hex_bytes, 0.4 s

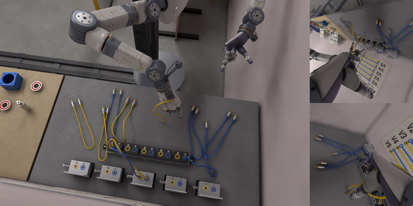R 71 982 387, 0 100 0, 58 0 -81, 65, tips 15 -8 124, 15 101 125, 6 43 74, -10 40 66, -21 39 60. L 337 854 528, 0 -2 -100, 85 -52 1, 72, tips 15 12 123, 15 -106 124, 6 -44 74, -10 -40 66, -22 -40 60. Base. Camera 1184, -1 92 38, 100 1 0

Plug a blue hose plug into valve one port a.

8B88788067FF8057A051280080080080080080080080F7FF80080080080080080085588D7907B28308044138008008008008008008008008008008008008008008008008007B3
